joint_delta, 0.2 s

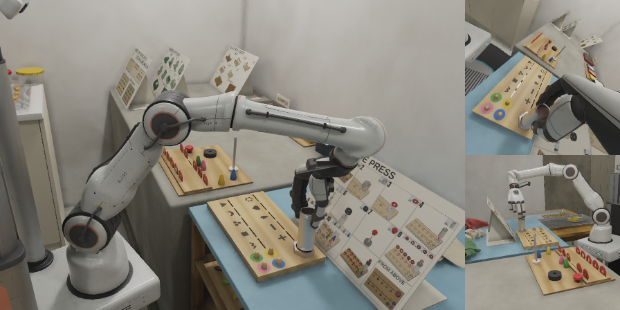R joints 44 28 69 -13 120 -156, 511 -321 958, -4 -9 -99, 33 94 -10, 37, tips 23 36 177, 34 94 179, 9 94 178, -14 61 79, -31 59 72. Torso joints 356. Base. Camera -196 -792 1520, 60 67 -44, 76 -65 6

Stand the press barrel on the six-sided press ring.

R497495509503488503485t503520495i498488497m501492498r500500500l501499501 B500500500
